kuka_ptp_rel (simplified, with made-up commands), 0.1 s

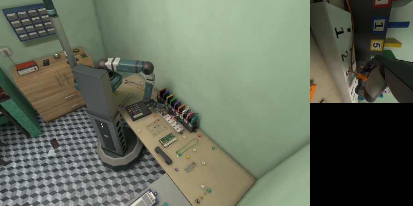R joints 75 82 107 -71 -57, 171 -506 48, -35 -66 -66, 83 -54 11, 3, tips 15 34 106, 18 59 108, 7 45 63. Torso joints 806. Base. Camera -797 -754 1249, 64 24 -73, 37 -93 1

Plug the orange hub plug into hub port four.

PTP_REL {A1 -0.30, A2 -0.14, A3 0.10, A4 0.28, A5 0.06}
GRIP(0.0)
